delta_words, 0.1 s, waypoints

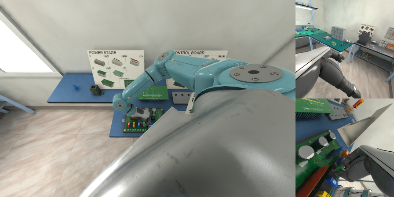R -23 593 217, 4 96 -26, 100 -4 2, 3, tips 15 37 124, 22 55 125, 4 55 125. L -478 264 0, -60 64 47, 62 0 79, 96, tips 15 12 123, 21 -106 124, 4 -106 125. Base. Head -44 56. Camera 1448, 0 83 56, 100 0 0

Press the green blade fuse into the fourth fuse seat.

R right 1 down 4 ccw 1 close 3t501514495i498492496m500495498 L right 1 down 1 B500500500 E502499
